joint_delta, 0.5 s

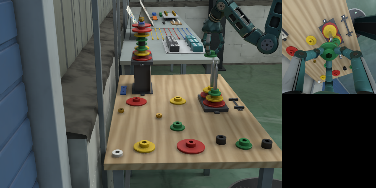R joints 10 3 134 -21 -102 -156, 383 -89 281, 0 2 -100, -71 70 2, 34, tips 0 -25 152, 22 12 152, -22 13 152. Torso joints 812. Base. Camera 313 1556 650, 24 -91 -35, -97 -25 -1

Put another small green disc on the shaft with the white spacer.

R542496509487497496485t500508497i489493496m510494496 B500500500
